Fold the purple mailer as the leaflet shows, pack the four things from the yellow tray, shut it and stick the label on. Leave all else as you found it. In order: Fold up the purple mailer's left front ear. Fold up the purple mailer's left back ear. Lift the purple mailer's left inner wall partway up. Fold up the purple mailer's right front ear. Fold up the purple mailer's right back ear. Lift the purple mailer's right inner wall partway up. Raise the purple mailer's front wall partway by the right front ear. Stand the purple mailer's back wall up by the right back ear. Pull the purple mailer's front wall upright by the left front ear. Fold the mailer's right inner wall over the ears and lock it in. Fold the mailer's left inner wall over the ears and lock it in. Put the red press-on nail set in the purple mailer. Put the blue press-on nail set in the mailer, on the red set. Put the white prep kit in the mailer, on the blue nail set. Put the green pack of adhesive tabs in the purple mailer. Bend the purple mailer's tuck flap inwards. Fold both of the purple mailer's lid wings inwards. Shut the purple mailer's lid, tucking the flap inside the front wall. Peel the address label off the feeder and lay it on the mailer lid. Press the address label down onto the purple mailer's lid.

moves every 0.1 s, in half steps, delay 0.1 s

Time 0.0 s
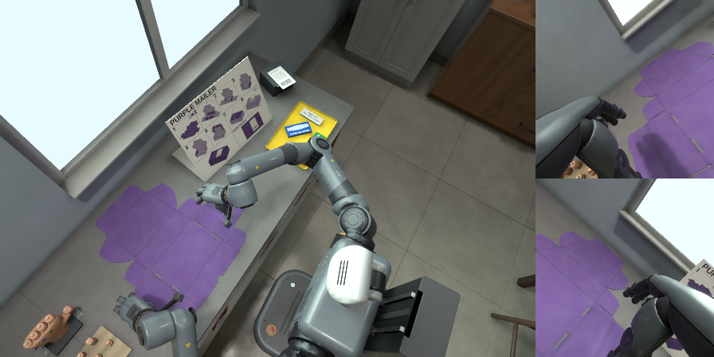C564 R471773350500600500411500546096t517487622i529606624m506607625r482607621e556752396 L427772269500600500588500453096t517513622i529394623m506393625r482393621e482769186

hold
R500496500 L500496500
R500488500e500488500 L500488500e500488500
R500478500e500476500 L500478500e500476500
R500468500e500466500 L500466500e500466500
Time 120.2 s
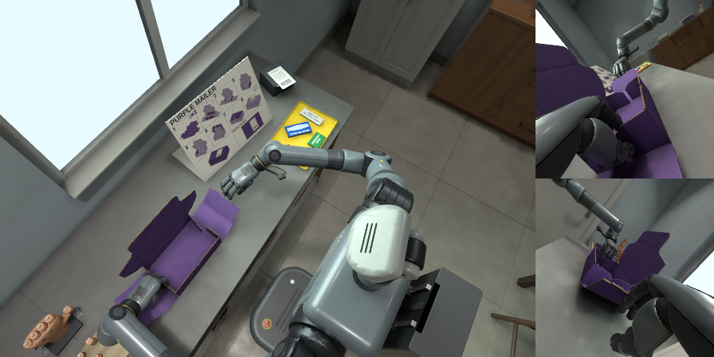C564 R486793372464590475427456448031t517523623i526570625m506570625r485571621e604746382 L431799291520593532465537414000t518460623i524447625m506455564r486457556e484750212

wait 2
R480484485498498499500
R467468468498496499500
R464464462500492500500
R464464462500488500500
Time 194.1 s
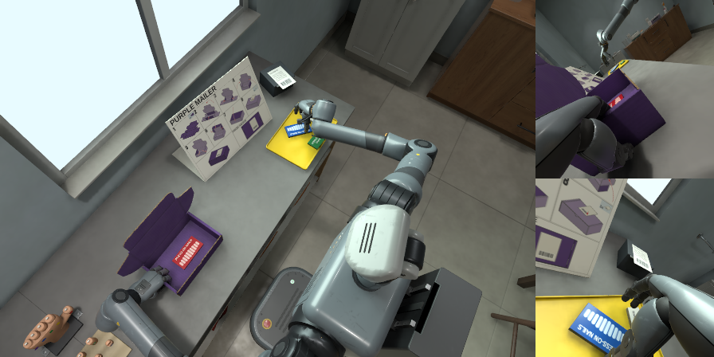C564 R551793456500600500470500595078t517499624i528593625m506594625r483593621e630727381 L430805293513597521446524420003t517460621i525440624m506440625r486439621e479749218

R481552500t500504500i500496500m500495500
R490542499t500501500m500499500
R496530501t500505500i500496500m500499500r500499500
R498518499t500499500i500499500
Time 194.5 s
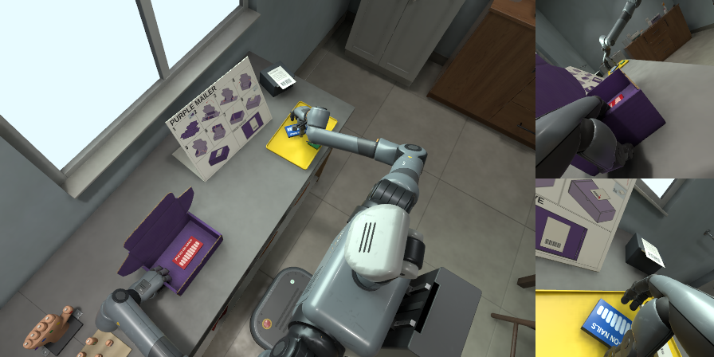C564 R549802456500600500470500595070t517503624i527589625m506591625r484590621e627733380 L430805292513597521446524420003t517460621i525440624m506440625r486439621e479749218

Rt500504500i500498500m500498500
Rt500500499i500502500m500499500
Rt500501500
Rt500499500
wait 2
R497500503
hold
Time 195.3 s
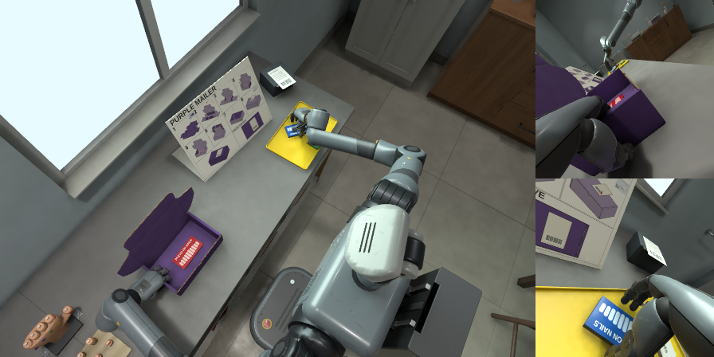C564 R549802456500600500470500595069t517504624i527589625m506590625r484590621e627733380 L430805293513597521446524420003t517460621i525440624m506440625r486439621e479749218

hold
hold
R498504499
R498508499
R497510501
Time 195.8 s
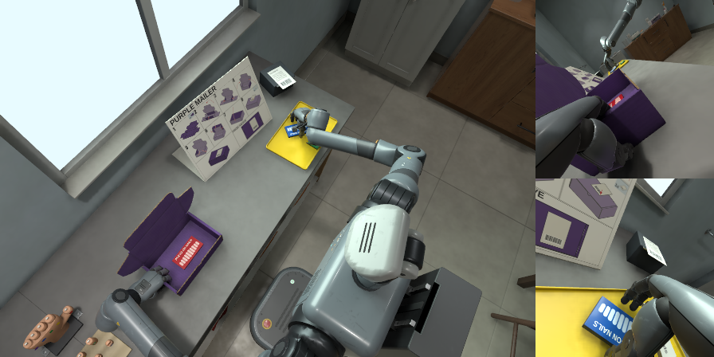C564 R549803456500600500470500595069t517504624i527589625m506590625r484590621e627734380 L430805293513597521446524420003t517460621i525440624m506440625r486439621e479749218

R496510501
R496510501
R497510501
R497510501
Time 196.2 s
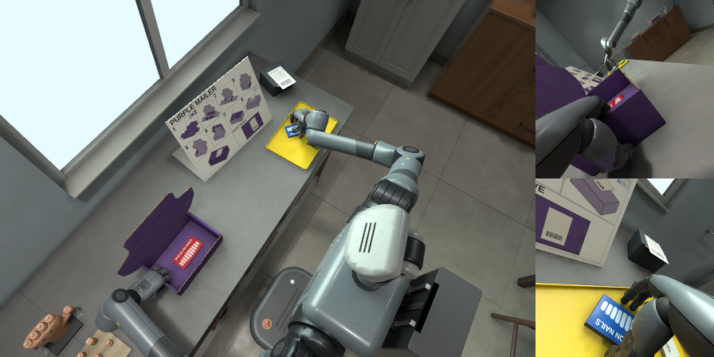C564 R549805456500600500470500595069t517504624i527589625m506589625r484590621e626735380 L430805293513597521446524420003t517460621i525440624m506440625r486439621e479749218

R498512499
R497502501
hold
R497502501
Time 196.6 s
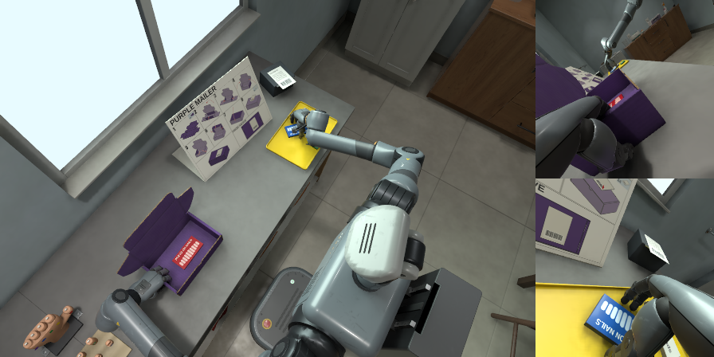C564 R549805457500600500470500595069t517504624i527589625m506589624r484590621e626735380 L430805293513597521446525420003t517460621i525440624m506440625r486439621e479749218

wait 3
Rt500502500i500497500m500498500r500497500
Rt500505500i499494500m500495500r500495500
Rr500495500
Rt500504500i499494500m500495500r500495500
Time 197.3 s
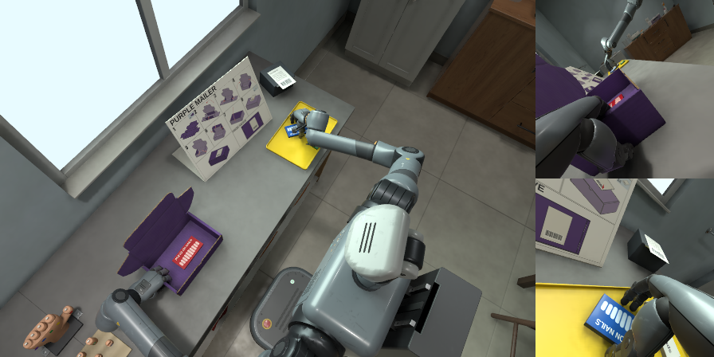C564 R549805457500600500470500595061t517507624i527585625m506586624r484586621e626735380 L430805293513597521446525420003t517460621i525440624m506440625r486439621e479749218

Rt500504500i499495500m500495500r500495500
Rt500504500i499495500m500495500r500495500
Rt500504500i500495500m500495500r500495500
Rt500504500i500495500m500495500r500495500
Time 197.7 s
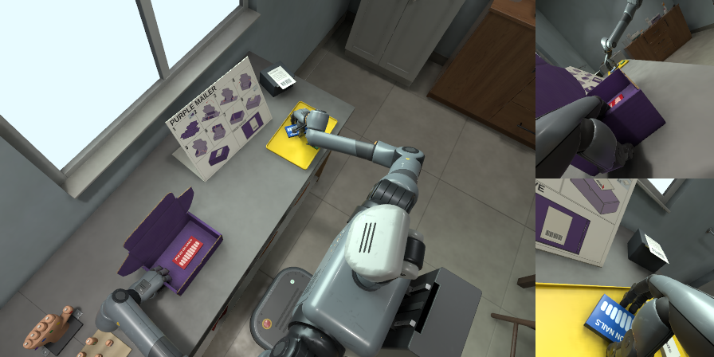C564 R549805456500600500470500595053t517510624i527580625m506581624r484580621e626735380 L430805293513597521446525420003t517460621i525440624m506440625r486439621e479749218

Rt500499500i500501500m500495500r500495500
Ri500501500m500495500r500501500
Rt500504500i500498500m500501500r500500501
Rt500510500i500495500m500501500r500499500
Rt500514499i499493499m500500499
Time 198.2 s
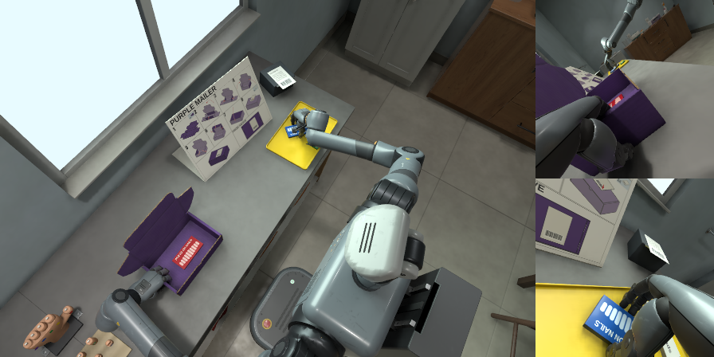C564 R549805456500600500470500595051t517511624i526578625m506579625r485579621e626735380 L430805293513597521446525420003t517460621i525440624m506440625r486439621e479749218

Rt500512499i500495499m500497499
Ri499493499m500496499
Rt501511499
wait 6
R496502499
hold
hold
hold
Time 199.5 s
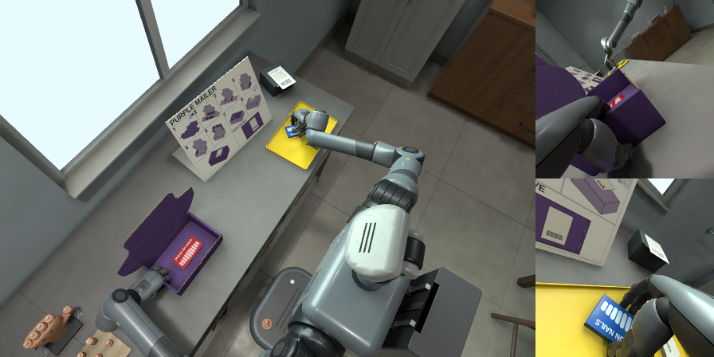C564 R549805456500600500470500595050t517511624i526578624m506578624r485578621e626735380 L430805293513597521446525420003t517460621i525440624m506440625r486439621e479749218

R496446501
R491394495
R471388467501494498500
R450416436501490498500e514466509
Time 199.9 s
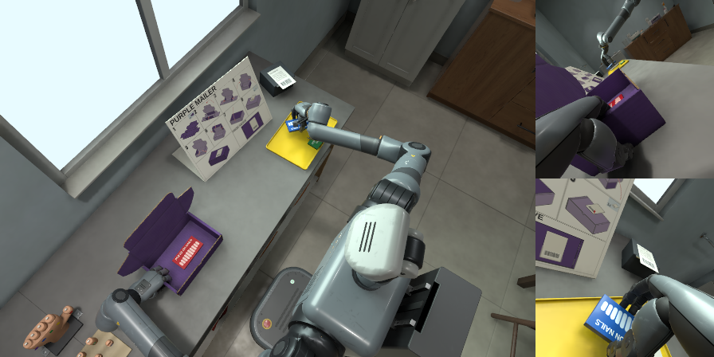C564 R547788453500600500469500595050t517511624i526578624m506578624r485578621e630727381 L430805293513597521446524420003t517460621i525440624m506440625r486439621e479749218

R432452415500488500500e500488506
R422484402498486499500e485510506
R416498393498484499500e475522506
R416498393500484500500e468526508
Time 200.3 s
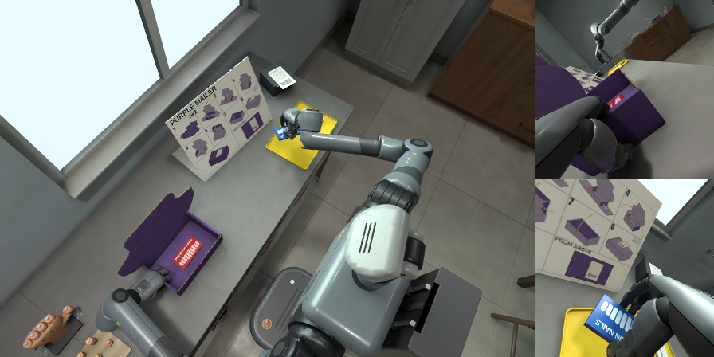C564 R531782432500600500459500591050t517511624i526578624m506578624r485578621e628728383 L430805293513597520446524420003t517460621i525440624m506440625r486439621e479749218

R416498393500484500500e459530509
R416498393498484499500e450536510
R416500393498484499500e442540508
R417500396498484499500e433542505
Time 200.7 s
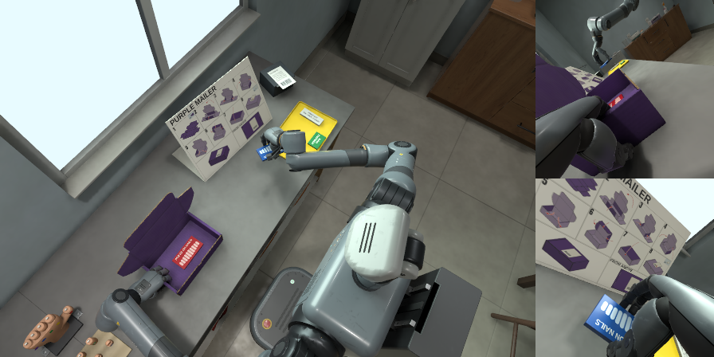C564 R514781409500600501449500586050t517511624i526578624m506578624r485578621e618736384 L430805293513597520446524420003t517460621i525440624m506440625r486439621e479749218

R417498396498486499500e425542502
R418498394500486500500
R416500393500484500500
R416500393498484499500
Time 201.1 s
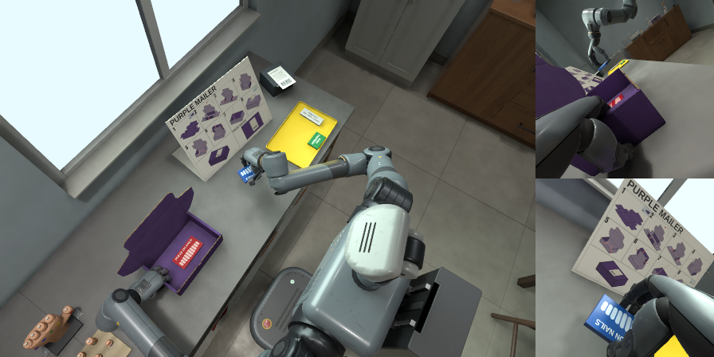C564 R497780385500600501439499580050t517511624i526578624m506578624r485578621e600745384 L430805293513597520446524420003t517460621i525440624m506440625r486439621e479749218

R417498396498484499500
R417498396498484499500e403524480
R418500394500484500500e401516475
R416500393500486500500e402514467
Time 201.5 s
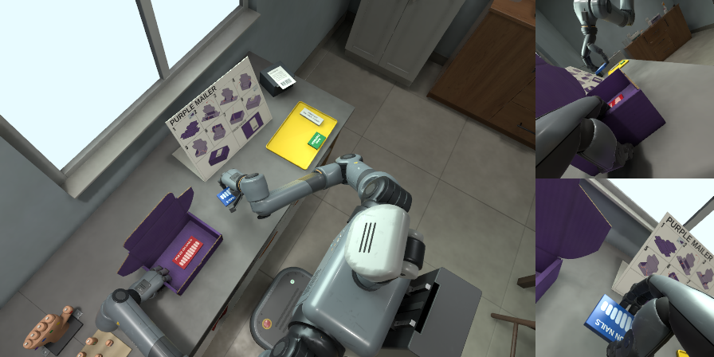C564 R479779362501600501430500572050t517511624i526578624m506578624r485578621e578751379 L430805293513597520446524420003t517460621i525440624m506440625r486439621e479749218

R418498394497486501500e402508458
R418498394497484501500e405502455
R418498394498484499500e407496449
R417500396500484500500e409490444
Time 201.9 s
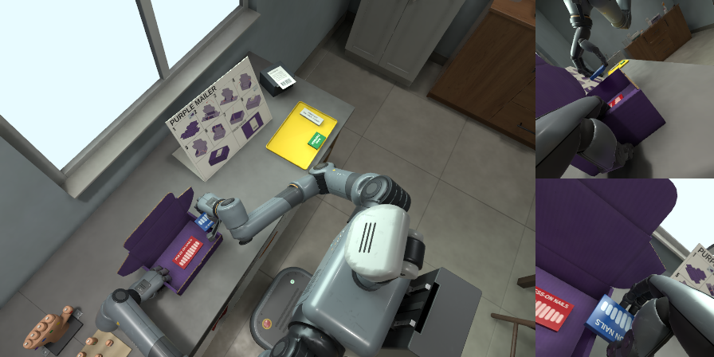C564 R462779338501600501423500564050t517511624i526578624m506578624r485578621e557752368 L430805293513597520446524420003t517460621i525440624m506440625r486439621e479749218

R417506396499486502500e417484440
R423522402497486501500
R447564433497490501500
R471604467
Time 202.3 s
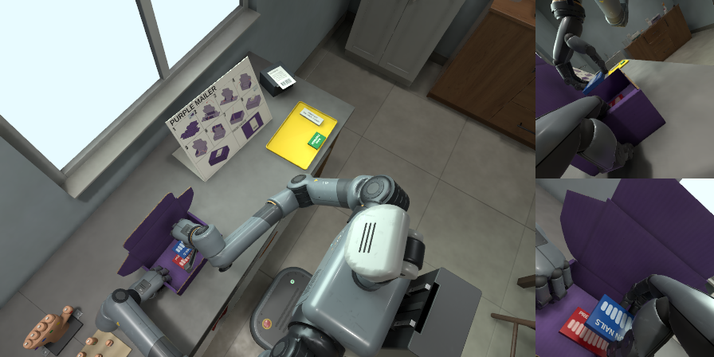C564 R447784318501600501417500556050t517511624i526578624m506578624r485578621e542749356 L430805293513597521446525420003t517460621i525440624m506440625r486439621e479749218

R488604492499498502500
R496578501e509510492
R499544504
R499516504
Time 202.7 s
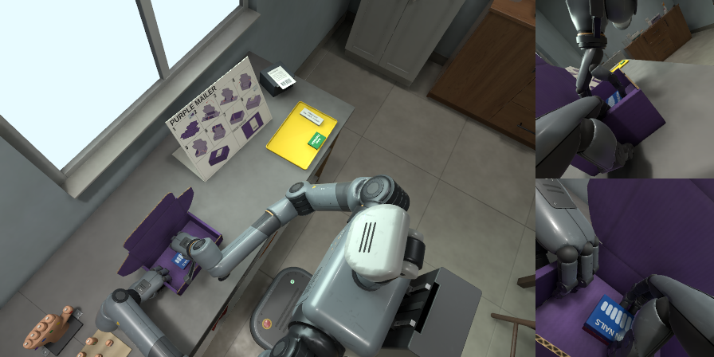C564 R446801316500600501416499555050t517511624i526578624m506578624r485578621e543751352 L430805293513597521446525420003t517460621i525440624m506440625r486439621e479749218

hold
hold
R497504503
R497508501
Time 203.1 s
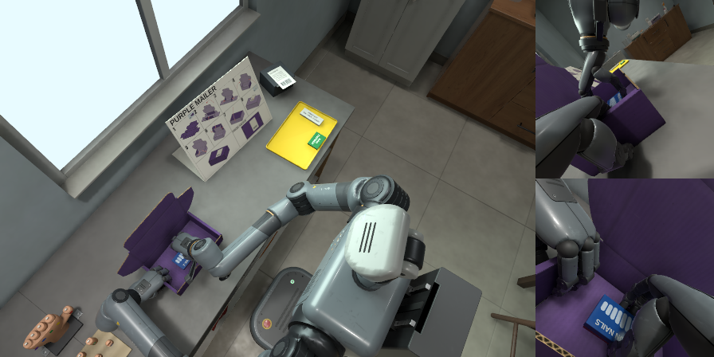C564 R446801317500600500416499555050t517511624i526578624m506578624r485578621e543751353 L430805293513597521446524420003t517460621i525440624m506440625r486439621e479749218

R497510501
R497512501
R497502501
hold
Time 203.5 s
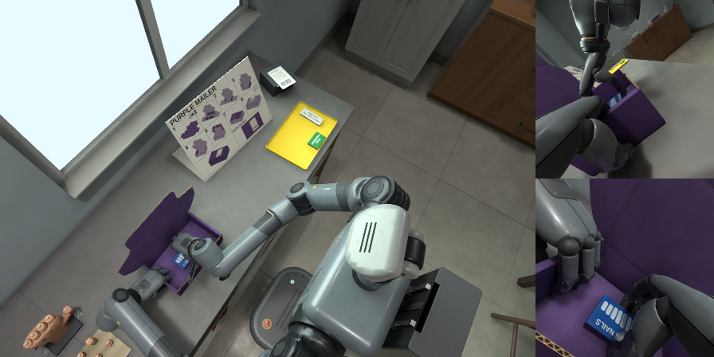C564 R446801317500600500416499555050t517511624i526578624m506578624r485578621e544752352 L430805293513597520446524419003t517460621i525440624m506440625r486439621e479749218

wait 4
Rt500509499i500495500m500498500
Rt500503500i500498500m500499500r500499500
Rt500499500i500501500m500501500r500501500
Rt500499500i500501500m500501500
Rt500498500i500502500m500502500r500502500
Rt500498500i500502500m500503500r500503500
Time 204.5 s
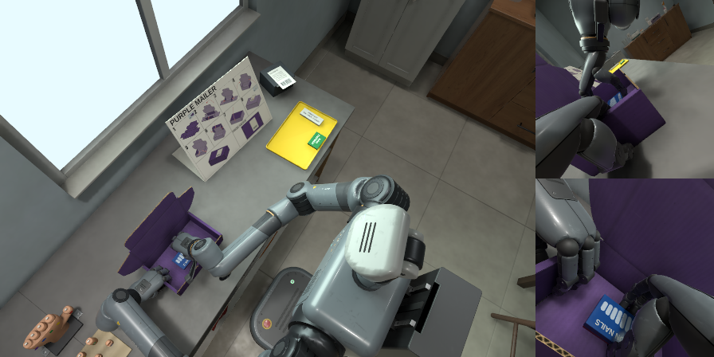C564 R446801317500600500416499555053t517509623i526579625m506580624r485579621e544752352 L430805293513597520446524419003t517460621i525440624m506440625r486439621e479749218

Rt500495500i501506500m500506500r499507500
Rt500493500i501510500m500509500r499510500
Rt500496500
hold
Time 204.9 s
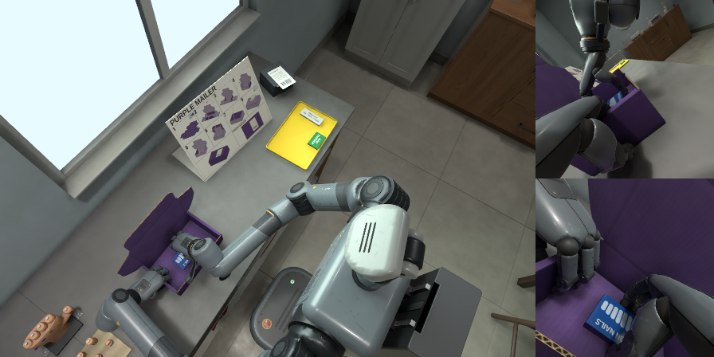C564 R446802317500600500416500555066t517504624i527587625m506587624r484588621e544752352 L430805293513597520446524420003t517460621i525440624m506440625r486439621e479749218

Rm500502500
hold
R496500501
hold
R498494499
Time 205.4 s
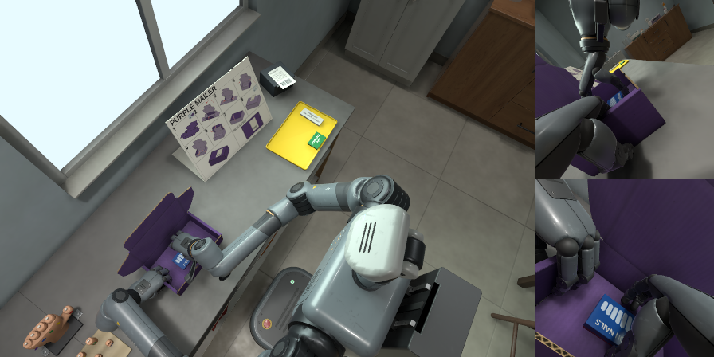C564 R446801317500600500416499555070t517503623i527590625m506590624r484590621e543752352 L430805293513597521446524420003t517460621i525440624m506440625r486439621e479749218

R498450499
R499400504
R514390526499508497500
R536412555499516497500e513486549
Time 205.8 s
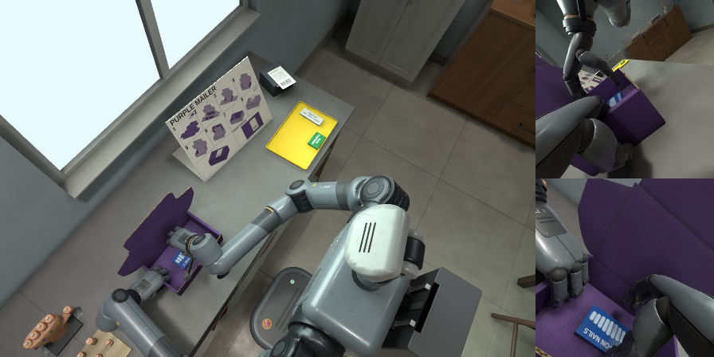C564 R448784319500600500418500557070t517503624i527590625m506590624r484590621e543750355 L430805293513597521446525420003t517460621i525440624m506440625r486439621e479749218

R559452581501524498500e535488571
R573486601501530498500e560502567
R580504607501532498500e577514554
R580506607501532498500e583514547
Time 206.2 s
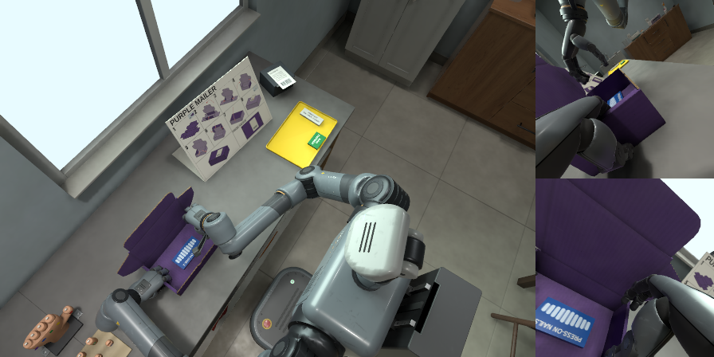C564 R463778339500600500431500572070t517503624i527590625m506590624r484590621e555750369 L430805293513597521446524420003t517460621i525440624m506440625r486439621e479749218

R580508605501532498500e585510542
R580508607501532498500e587506536
R580506607501532498500e586500532
R582506608501532498500e587496530
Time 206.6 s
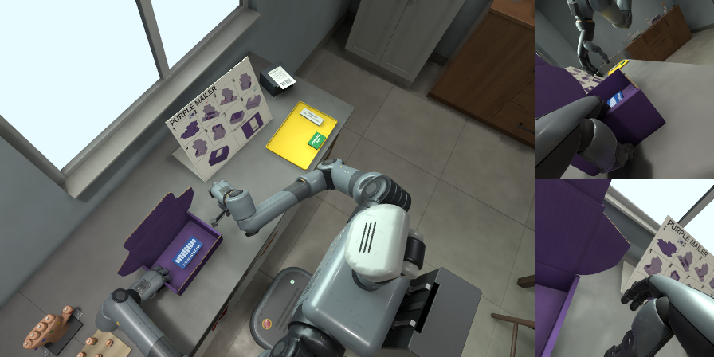C564 R480779362500600500450500586070t517503624i527590625m506590624r484590621e573751377 L430805293513597521446525420003t517460621i525440624m506440625r486439621e479749218

R580506607501532498500e585492525
R578506607501532498500e583488518
R578506605503532499500e580482514
R578506605503530499500e578480512
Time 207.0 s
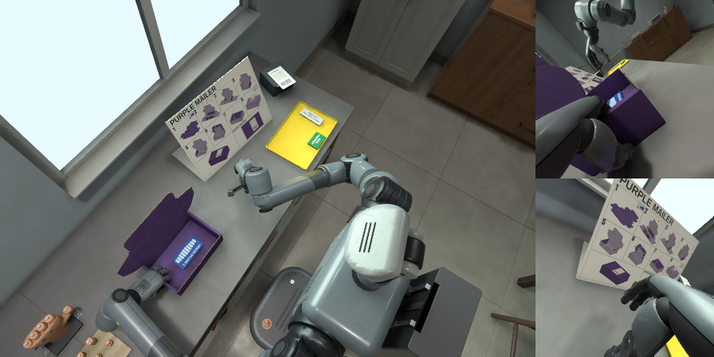C564 R498779385500600500472500596070t517503624i527590625m506590624r484590621e592749382 L430805293513597521446525420003t517460621i525440624m506440625r486439621e479749218

R578504605501530498500e573478508
R578504605501532498500e566476504
R576504606501532498500e561476502
R578506607501532498500e554478502
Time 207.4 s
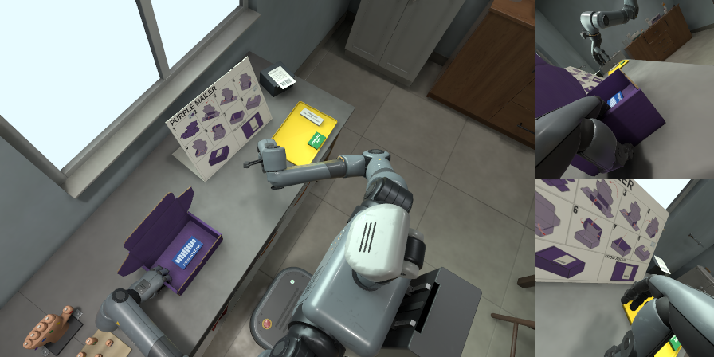C564 R516780408500600500495500600070t517503624i527590625m506590624r484590621e607743383 L430805293513597521446524420003t517460621i525440624m506440625r486439621e479748218

R578506605501532498500e547480499
R577504604503530499500e541480497
R577502604503530499500e532480498
R578504605500532500500e525482500
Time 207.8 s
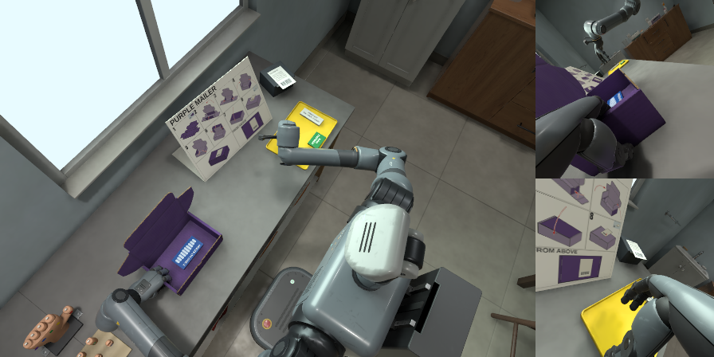C564 R533781431500600500518500598070t517503624i527590625m506590624r484590621e616739382 L430805293513597521446524420003t517460621i525440624m506440625r486439621e479749218

R578504605500532500500e516484503
R576504606503532499500
R577504604503532499500
R578504605501530498500
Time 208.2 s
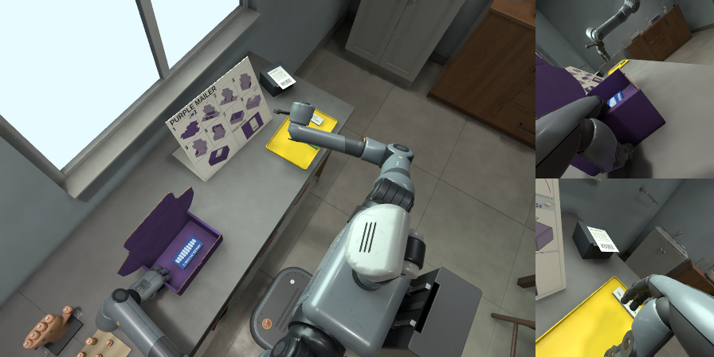C564 R551782454500600499541500591070t517503624i527590625m506590624r484590621e618736383 L430805293513597521446524420003t517460621i525440624m506440625r486439621e479749218

R575514602501530498500
R569526595503528499500
R544544564503518499500
R516554527503508499500
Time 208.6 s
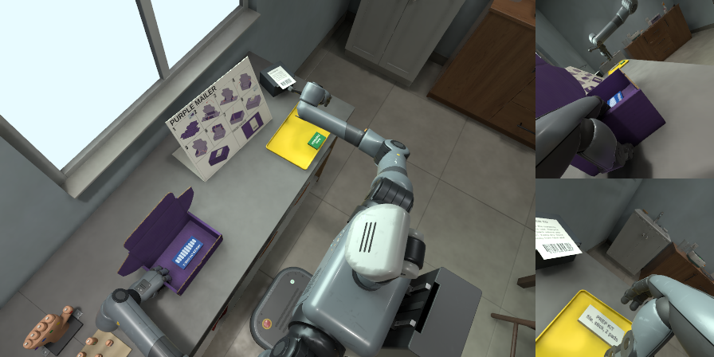C564 R566787473500600499558500582070t517504624i527590625m506590624r484590621e613736386 L430805293513597520446524420003t517460621i525440624m506440625r486439621e479749218

R499540504
R494516498
hold
hold
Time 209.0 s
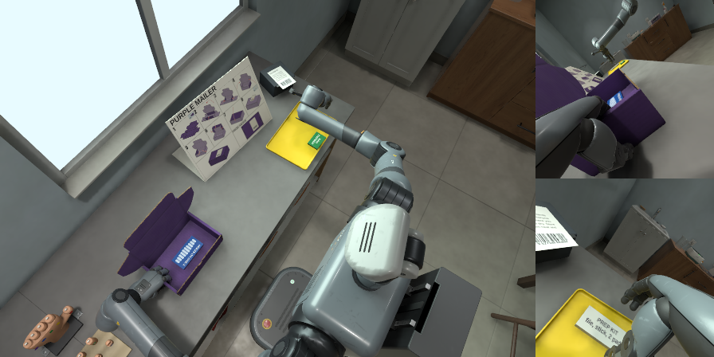C564 R566792474501600500559500581070t517504624i527590625m506590624r484590621e612738385 L430805293513597521446524420003t517460621i525440624m506440625r486439621e479749218

hold
hold
hold
R496500501
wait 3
R490528505t500505500i499495500m500495500r500495500
R485552512497500501500
